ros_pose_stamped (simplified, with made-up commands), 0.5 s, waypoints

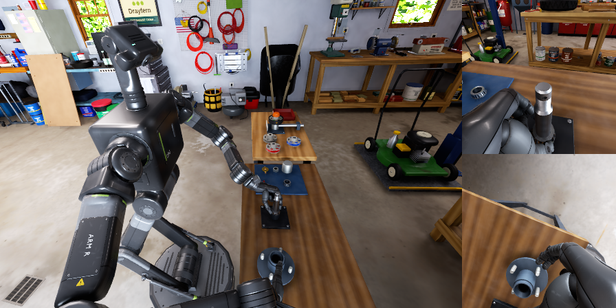R 436 -330 139, 31 86 -41, -5 -42 -91, 72, tips 15 3 125, 24 90 125, 6 90 125, -10 40 66, -22 39 60. L 467 3 49, 28 -49 -82, -87 -50 0, 21, tips 16 -21 124, 15 -69 125, 7 -45 63, -10 -43 56, -22 -42 51. Base. Camera 349 -615 776, -8 81 -57, 100 7 -4
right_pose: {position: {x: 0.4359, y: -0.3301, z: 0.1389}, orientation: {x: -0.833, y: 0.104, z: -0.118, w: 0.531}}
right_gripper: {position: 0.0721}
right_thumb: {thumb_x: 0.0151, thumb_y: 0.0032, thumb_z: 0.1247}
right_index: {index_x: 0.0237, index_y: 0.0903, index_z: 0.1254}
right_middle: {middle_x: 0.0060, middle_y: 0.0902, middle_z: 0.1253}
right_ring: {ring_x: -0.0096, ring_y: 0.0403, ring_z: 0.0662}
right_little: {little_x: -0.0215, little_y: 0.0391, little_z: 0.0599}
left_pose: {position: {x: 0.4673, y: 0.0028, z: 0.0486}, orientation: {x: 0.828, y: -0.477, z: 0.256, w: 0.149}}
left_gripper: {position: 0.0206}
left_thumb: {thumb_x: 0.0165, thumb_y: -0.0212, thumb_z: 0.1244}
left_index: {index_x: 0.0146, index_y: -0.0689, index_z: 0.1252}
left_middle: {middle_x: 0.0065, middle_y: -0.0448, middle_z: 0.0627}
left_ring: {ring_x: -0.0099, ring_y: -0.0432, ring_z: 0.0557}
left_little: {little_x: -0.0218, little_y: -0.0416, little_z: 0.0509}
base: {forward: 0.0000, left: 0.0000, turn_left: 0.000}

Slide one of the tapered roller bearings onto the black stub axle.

right_pose: {position: {x: 0.4377, y: -0.3280, z: 0.1349}, orientation: {x: -0.833, y: 0.104, z: -0.118, w: 0.531}}
right_gripper: {position: 0.0722}
right_thumb: {thumb_x: 0.0152, thumb_y: 0.0029, thumb_z: 0.1246}
right_index: {index_x: 0.0238, index_y: 0.0896, index_z: 0.1254}
right_middle: {middle_x: 0.0061, middle_y: 0.0900, middle_z: 0.1253}
right_ring: {ring_x: -0.0102, ring_y: 0.0402, ring_z: 0.0663}
right_little: {little_x: -0.0214, little_y: 0.0389, little_z: 0.0595}
left_pose: {position: {x: 0.4673, y: 0.0028, z: 0.0446}, orientation: {x: 0.828, y: -0.477, z: 0.256, w: 0.148}}
left_gripper: {position: 0.0055}
left_thumb: {thumb_x: 0.0163, thumb_y: -0.0391, thumb_z: 0.1200}
left_index: {index_x: 0.0175, index_y: -0.0516, index_z: 0.1202}
left_middle: {middle_x: 0.0066, middle_y: -0.0445, middle_z: 0.0633}
left_ring: {ring_x: -0.0100, ring_y: -0.0435, ring_z: 0.0554}
left_little: {little_x: -0.0210, little_y: -0.0407, little_z: 0.0517}
base: {forward: -0.0001, left: -0.0005, turn_left: 0.000}
